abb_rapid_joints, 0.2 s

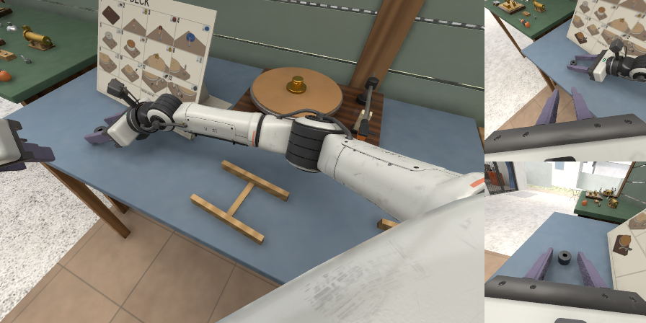R joints 64 6 -71 58 -121 24 1, 705 121 20, 62 66 -43, 73 -68 0, 62. L joints 84 51 -71 131 -125 92 74, 501 180 146, 67 -3 -74, -2 -100 2, 32. Torso joints 277. Base. Head -25 50. Camera 140 -33 422, 58 -27 -77, -42 -91 0
T_ROB_R: MoveAbsJ [63.6,6.5,-70.6,57.9,-121.1,24.4,0.8], vmax, fine, tool0;
T_ROB_R: g_MoveTo 62.2;
T_ROB_L: MoveAbsJ [84.0,51.2,-71.0,131.3,-124.6,91.9,74.1], vmax, fine, tool0;
T_ROB_L: g_MoveTo 31.8;
Set_torso [277.3];
Set_base [0.0,0.0,0.0];
Set_head [-25.1,50.1];

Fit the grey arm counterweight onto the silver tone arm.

T_ROB_R: g_MoveTo 22.3;
